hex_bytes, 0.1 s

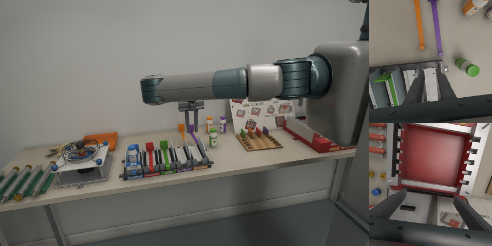R 738 432 1275, 0 100 0, -98 0 -18, 128. L 14 483 1079, 0 100 -1, 98 0 22, 32. Base. Camera 601, -2 38 93, 100 6 0

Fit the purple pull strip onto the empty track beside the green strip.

7FC7FB80380080080000084584B8C28048027E4C09800800800
